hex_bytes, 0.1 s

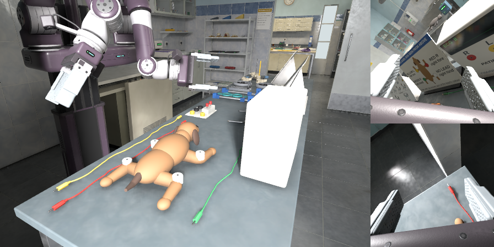R -270 128 475, -40 76 -50, -63 16 76, 94. L 98 127 787, 100 10 3, -7 87 -49, 94. Base. Camera 1257, 0 36 93, 100 0 0

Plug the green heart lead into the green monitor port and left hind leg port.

7FC7AD8598208197860007E18277FB83C78E731000800800800
